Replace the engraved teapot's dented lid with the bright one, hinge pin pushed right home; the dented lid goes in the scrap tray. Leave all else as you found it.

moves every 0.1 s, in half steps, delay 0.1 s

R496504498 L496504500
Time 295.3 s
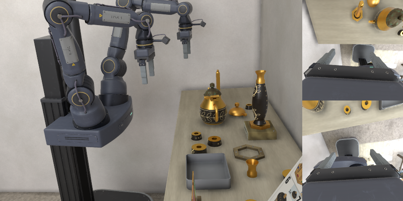C519 R493578547500600500477500403110e415502519 L543576638500600500477500403110e463504666

L496498500 B501498504
B505493515
B510487530
B515481544
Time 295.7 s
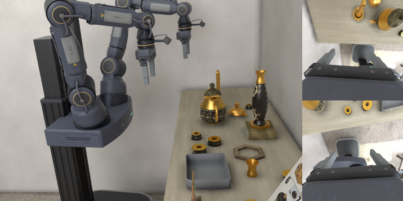C519 R495578547500600500480500402110e417502517 L543575640500600500480500402110e462504666

B520476556
B524472565
B526470571
B526469574
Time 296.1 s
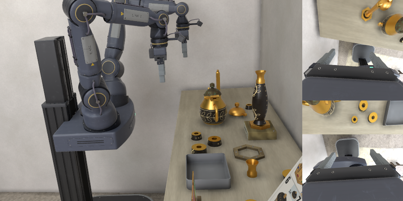C519 R508578549500600500494500400110e436502508 L541575647500600500494500400110e457504661

B526470573
B524472567
B521475561
B517479551
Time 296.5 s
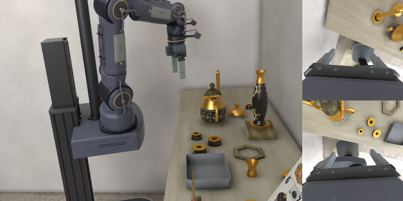C519 R526578556500600500518500402110e463502500 L536575660500600500518500402110e451504654

B515483540
B509489524
hold
hold
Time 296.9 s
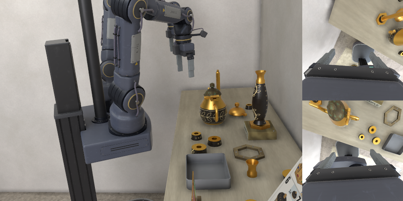C519 R532578557501600501528501404110e480502498 L531574660501600501528501404110e449504650

hold
hold
L496500497
hold
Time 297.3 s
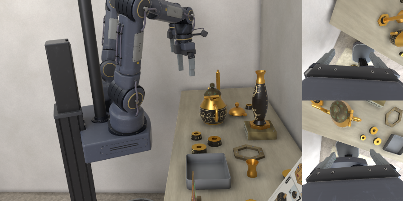C519 R533578561500600500528500404110e483502501 L532575665500600500528500404110e451505651

hold
hold
hold
R505506505500502500500 L499506488500500498460
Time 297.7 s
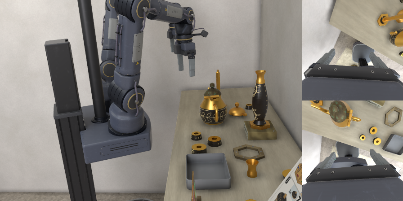C519 R533578560500600500528500404110e482502501 L532575664500600500528500404110e451505651

R516512512498506500500 L503510471502502496460
R533524524496512500500 L508516451503504492460
R547534537496518498500 L512524432503506488500
R558544545496520498500 L514530416502506484500
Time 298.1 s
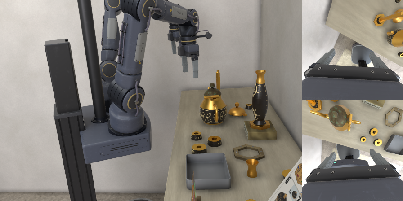C519 R539582564500600498521498402110e487502504 L534578656504600502526500403105e450504650

R563550551496520498500 L511532408504506481460
R567554552496522498500 L506536401504508481460
R564550549496520498500 L500538401504510481460
R557544541498516498500 L496538404504510479468
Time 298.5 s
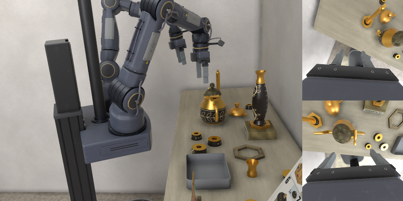C519 R552591573500600495508495400110e502505518 L537584638515599504522500402054e448503647

R546538533498514498500 L492538402503508477500
R529528521498510498500 L492540400503510475500
R513516510500506498500 L494540400503510473500
R503508506 L498536402501510472500
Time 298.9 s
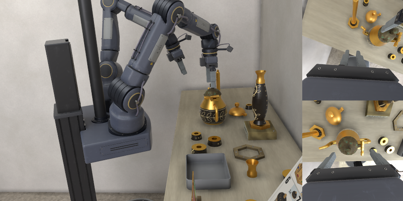C519 R563599580499600493497493400110e511510529 L536594614534594505514501401022e449502644

R498506504 L504532401501512472500
L516530399501512472500
L526524398500510470500
R496500502500502500500 L537516403501510472500
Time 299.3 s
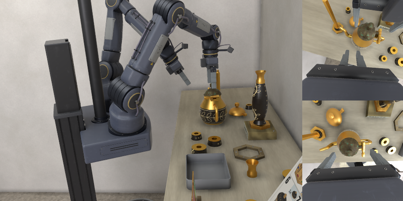C519 R563600580500600493496493400110e512511530 L539600593553585503505500400022e456501635

R496500502 L547510406501512472500
L551504423499510476500
L545502442498506480500
L532500466498504486500
